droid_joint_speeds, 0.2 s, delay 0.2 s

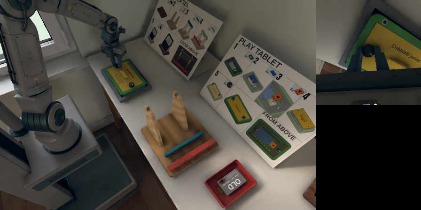R joints -48 17 -27 118 10 48 164, 438 174 806, 0 0 -100, 52 -85 0, 24. Torso joints 333. Camera 173 -568 1473, 34 49 -80, 81 -58 -2

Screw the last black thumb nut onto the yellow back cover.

[-0.01, 0.01, -0.01, -0.01, 0.00, 0.02, 0.04, 1.00, 0.000]
